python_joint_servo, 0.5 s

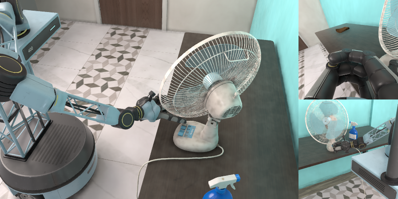R joints 60 88 50 99 51 28 -52, 789 -13 80, 55 79 -26, 77 -60 -19, 73, tips 0 30 123, 30 -25 119, 0 127 155, -30 -25 119. Torso joints 535. Camera 942 -992 976, -18 73 -66, 97 23 -1
arm.servo_j([1.055, 1.529, 0.872, 1.722, 0.896, 0.495, -0.906])
arm.gripper.move(0.073)
arm.move_thumb(0.000, 0.030, 0.123)
arm.move_index(0.030, -0.025, 0.119)
arm.move_middle(0.000, 0.127, 0.155)
arm.move_ring(-0.030, -0.025, 0.119)
torso.move(0.535)

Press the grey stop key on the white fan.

arm.servo_j([1.051, 1.542, 0.867, 1.710, 0.891, 0.499, -0.910])
arm.gripper.move(0.074)
arm.move_thumb(0.000, 0.029, 0.120)
arm.move_middle(0.000, 0.126, 0.155)
